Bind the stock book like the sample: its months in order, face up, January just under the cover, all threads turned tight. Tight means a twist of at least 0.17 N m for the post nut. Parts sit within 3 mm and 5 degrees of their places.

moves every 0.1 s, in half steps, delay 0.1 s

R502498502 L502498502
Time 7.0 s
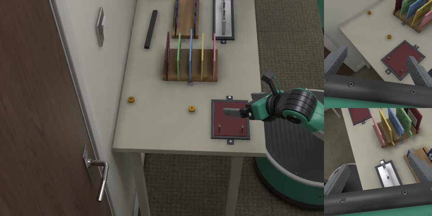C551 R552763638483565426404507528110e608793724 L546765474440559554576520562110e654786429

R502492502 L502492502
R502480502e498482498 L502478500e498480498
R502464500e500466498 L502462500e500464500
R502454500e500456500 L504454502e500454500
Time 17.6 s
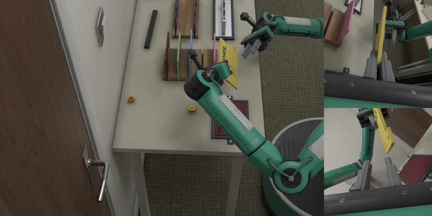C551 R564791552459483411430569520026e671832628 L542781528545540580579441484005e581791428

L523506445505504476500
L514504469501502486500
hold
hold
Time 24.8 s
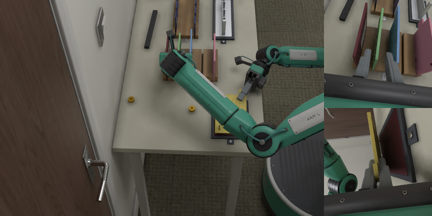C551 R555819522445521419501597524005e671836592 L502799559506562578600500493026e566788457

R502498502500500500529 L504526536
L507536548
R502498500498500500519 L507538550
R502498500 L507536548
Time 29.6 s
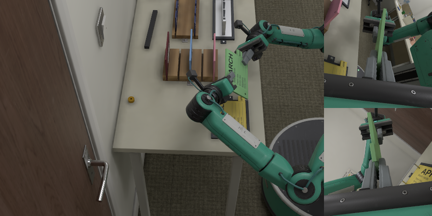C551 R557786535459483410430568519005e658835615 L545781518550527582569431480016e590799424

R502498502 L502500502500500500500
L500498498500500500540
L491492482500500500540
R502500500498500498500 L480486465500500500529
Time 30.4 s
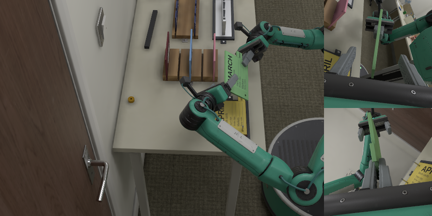C551 R557788534457485411434573519005e659836614 L539778506549528583571432481079e589794420

R501528482498508466500 L504512468486492527500
R501528480498508464500 L509518475484490529500
R499528480498508464500 L511520479484490529500
R501530480498506466500 L511518479486492527500
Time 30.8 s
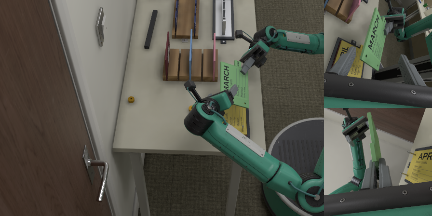C551 R556794530450496414456587522005e663836607 L538781498537545581583445493079e594790412

R501528480498506466500 L509516479486492527500
R501528480498508464500 L509516479486490529500
R501530480498508464500 L509516479486490529500
R503532482498506468500 L511516479486492527500
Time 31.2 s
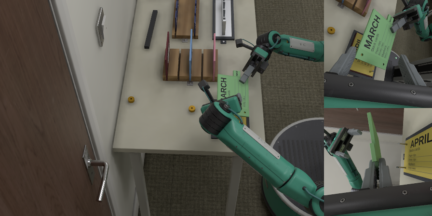C551 R556801524445511417486596522005e667836591 L540786492518562577594466505079e603787402

R503540488499504478500 L507512484487494521500
R504546494499502488500 L505508490491494515500
R502530500500502494500 L504504496494498508500
L504500500498500504500
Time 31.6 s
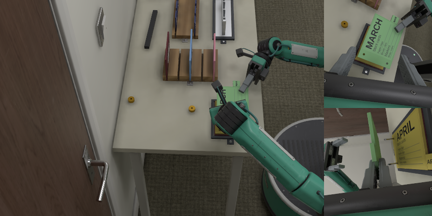C551 R556809522445518418500598522005e669835588 L541788489506569572597480511079e607785398

hold
hold
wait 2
R502496502
hold
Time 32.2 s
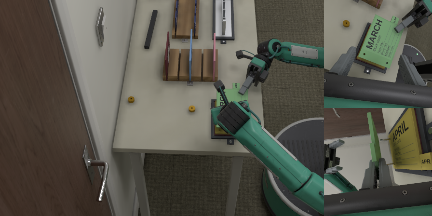C551 R556810522445519419501598522005e670835588 L541789488504570572598482512079e608785398

hold
hold
R498500502 L499500526500502502460
R494502504 L497502556500504504460
R496502504 L493504583500506506461
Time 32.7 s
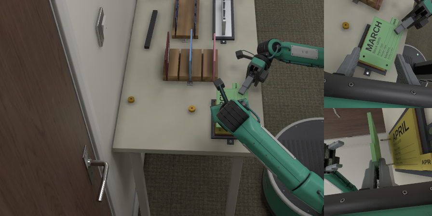C551 R555810522445519419501598522005e670835588 L541789492505569572598483510054e607785399

R500504504 L492504599500508508500
R502506502 L492504605503508510500
R502508502 L492502607503508510500
R502508500 L492502605503510510500e448526577
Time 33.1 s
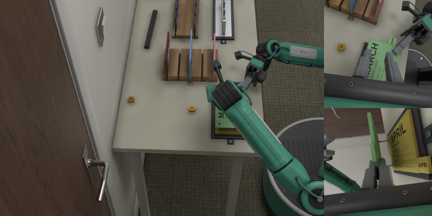C551 R555812522445519419501598522005e670835588 L538790516505569572599489504026e592792415

R502510502 L492504605501510510500e450524579
R502514502 L494506605501508510500
R504518502 L494504605503508510500
R504520502 L494510605503508510500
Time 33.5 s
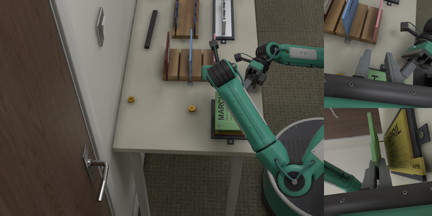C551 R555815522445519419501598522005e670835589 L536792536505569572600495497026e584796428

R502520502 L494518601500506508500
R502512502 L498526578
R502502502 L503528554
L503520526502500502500
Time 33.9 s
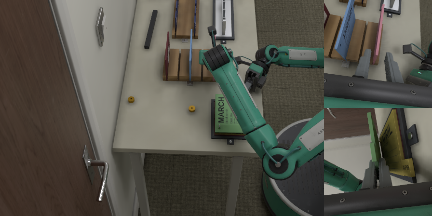C551 R555818522445519419501598521005e671835590 L535797555505569573600500493026e577798443

hold
L502500500500500500500
hold
R502498502500500500511 L502500504
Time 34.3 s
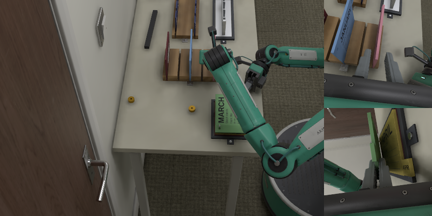C551 R555819522445519419501598522005e671835590 L535799557505568573600500493026e578799445

L503512516
R502498502500500502512 L504526532
L507538544
R502498500500500500512 L505542550
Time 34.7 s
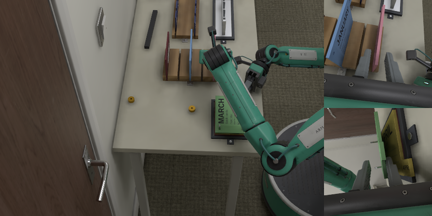C551 R555818522445519419501598522028e671835591 L536803561505568573600500493026e578800448

L505540546e506520540
R502498504 L506532538500500500474
R503498520 L505518522
R504498538 L502504508
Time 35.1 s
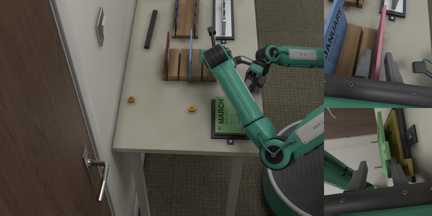C551 R555818523445519419501598522040e671835591 L537811570506568573600500493014e579804455

R505498554
R506494562 L502494500
R513472557 L502472500
R521448547500500502486 L502442500
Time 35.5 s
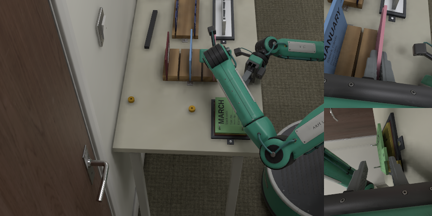C551 R557816536445519419501598522040e673836601 L536809571505568573600500493005e578803456

R522438535501498512500 L502412500
R519438525501496522500 L502396500
R511450521502494528500 L502390496
R507464520502494532500 L505396488502500496500e469460510
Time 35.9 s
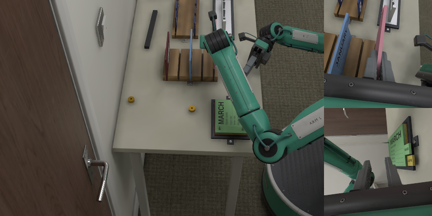C551 R560805542445514418490597523026e674835606 L536791571505568573600500493005e573797457

R505472516500494532500 L510428461505502482500
R507472516500492532500e496496534 L514466431506504470500
R507472516502492532500 L515492415506504464500
R507472516502494532500 L517504413506504464500
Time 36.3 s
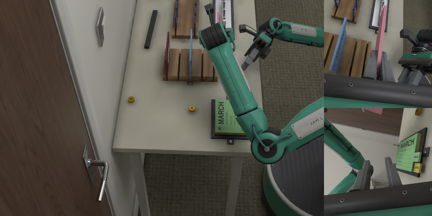C551 R561799546448501415466591522026e673834614 L538778560517564575598485491005e570792454

R507472518502494532500 L517508413508504463500
R507472518502494532500 L517508413508504463500
R507474516502492532500 L517508413506504462500e538522456
R507476516502492530500 L517508413506506462500
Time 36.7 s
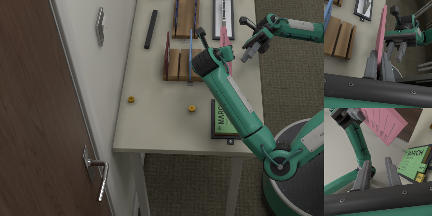C551 R563793549453491412444580521026e672833621 L542780541535553577590459487005e577796442

R507478516499494526500 L517510413506506462500
R507482510499496520500 L515508415506504464500
R504490504 L514506429506504470500
R502496502 L511504445505502478500
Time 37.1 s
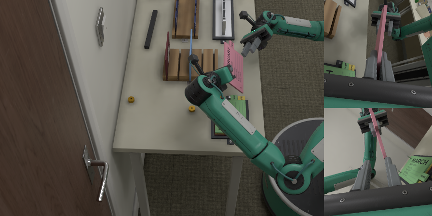C551 R564789552459483410431569519026e671833623 L545781523550538578575437482005e585800433

L506502472501502486500
hold
hold
hold
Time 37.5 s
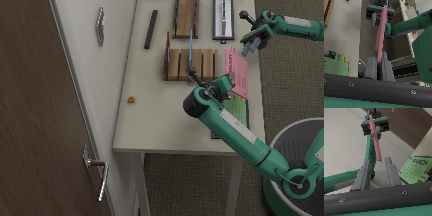C551 R564789552459483410431569519026e670833623 L545782518554532578569431480005e588800429

hold
hold
R502500498
hold
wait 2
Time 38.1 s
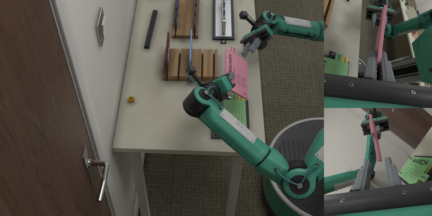C551 R564789552459483410431570519026e670833623 L545782518554532578569431481005e588800429

R495496482500500502500
R488492463
R481488449
R479488445
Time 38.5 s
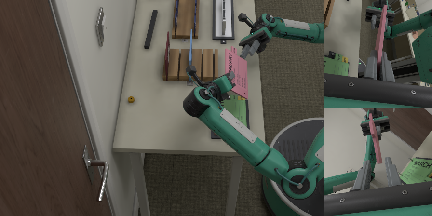C551 R561788546459483410430569519026e668834620 L546782518554532578569431481005e588800429

R481488447e464510460 L502498500
R486490457500500502500
R493494476
R500496494
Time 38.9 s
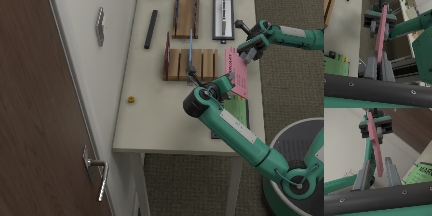C551 R557786536459483410430568519026e660836612 L545782517554532578569431480005e588800429

hold
R504500502500500500474
hold
hold
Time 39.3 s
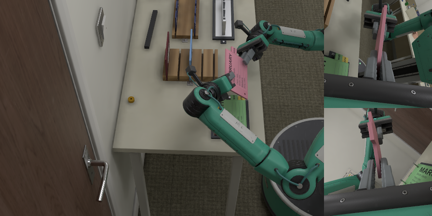C551 R557786536459483411430568519005e660836612 L546782518554532578569431480006e588800429

hold
L502498502500498502524
hold
hold
L502498500500500500500
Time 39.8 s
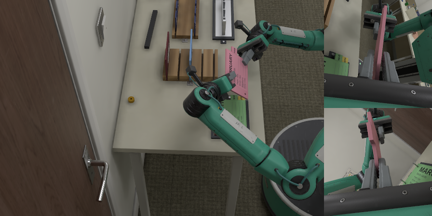C551 R557786536459483410430568519005e660836612 L546782518554532578570431480026e588800429

L500498498500500500540
L491492484500500500540
R500498500 L480486467500500500529
R500504496498502492500 L467478448
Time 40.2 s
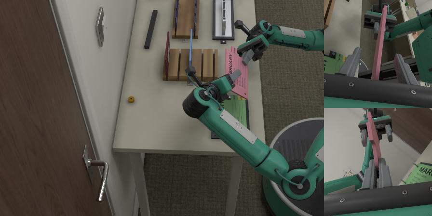C551 R557786536459483410430568519005e660836612 L544781515554532578570431480078e587799428

R499512490497504482500 L460476436498498504500e486462473
R501520484497506474500 L473488439493494514500e497454452
R501524482498506468500 L489502451489492523500e513464447
R501528480498506466500 L504512464490490527500
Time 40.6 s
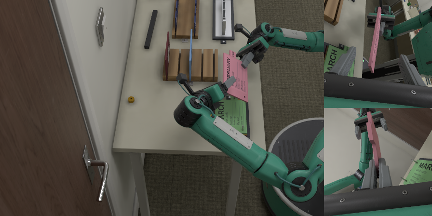C551 R557789533455487412439577520005e662836610 L537778504551536578573434483079e586792422

R499530480496506464500 L509516473488490529500
R499530480496506464500 L511520477488490529500
R501528480498506466500 L511520477488488529500
R501528480498508466500 L511518477488488529500
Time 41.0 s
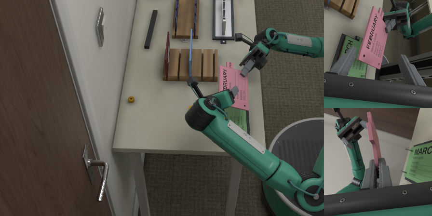C551 R556797528448500414466592521005e666836599 L538782496533554577587452496079e595789410

R501528480498508464500 L511516477490490529500
R501530480496506464500 L511518477490490527500
R501532482496506468500 L511516477488490527500
R503540488499504478500 L509512481489492523500
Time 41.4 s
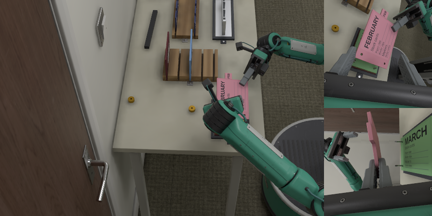C551 R556803524446511417489597520005e668836590 L540786491517564575595469506079e602788404

R504544494499502488500 L507508488493494516500
R502530500 L504504496
R502510502
R500500502500500500500 L502498502500500500500
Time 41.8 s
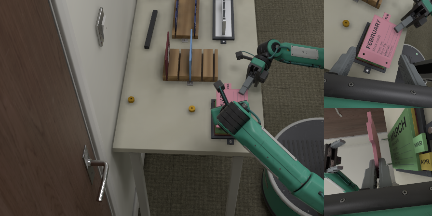C551 R556811522445517418501598519005e671835586 L541788488505570572598482511079e608786399

L502498502
L500498504500500500460
R500500504 L493500522500502502460
R498504504500502500500 L483502547502502504460
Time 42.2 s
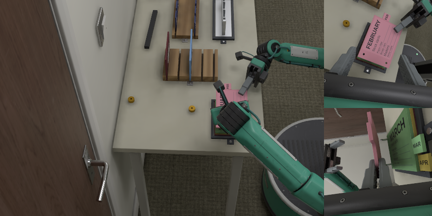C551 R556811522445517418501598520005e671835586 L541788488505569572598482511071e608786399

R498508504 L470502570502504506476
R502508502 L465504584502508508500
R502508502 L461504592502508508500
R502510502 L461504594502506508500
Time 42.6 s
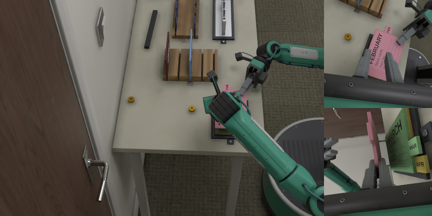C551 R555813522445517418501598520005e672835587 L535789502505568573599485507026e598790409

R502510502 L461504592505506510500
R502512502 L461504592505506510500
R502514500 L461504592502506508500e450512579
R502514500 L461504592502508508500
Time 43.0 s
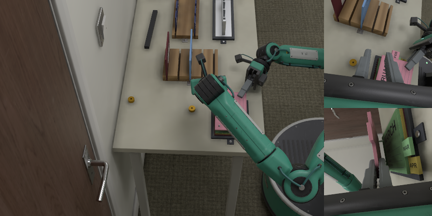C551 R555816522445517418501598520005e672835588 L526791522505567574600491502026e585794425

R504508502 L461504592504508508500
L461504590505506510500
R502498502 L467512592503506510500
L473518588502504508500
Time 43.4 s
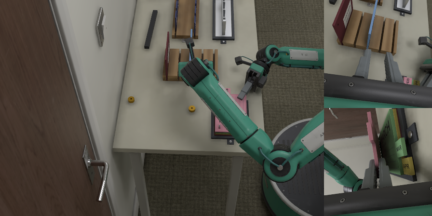C551 R555818522445517418501598520005e673835588 L516793544505565576600498495026e573794446

L484524571502502504500
L497528548
R502498500500500500500 L503518524
hold
